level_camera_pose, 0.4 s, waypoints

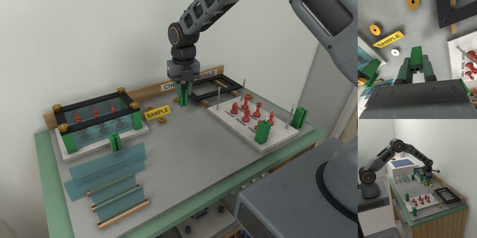R 9 376 690, -1 100 0, 95 1 30, 25. Base. Camera 495, -1 58 81, 100 1 0
R502594422499600500595501530025 B500500500

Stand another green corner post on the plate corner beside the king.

R524577430499600500592501540000
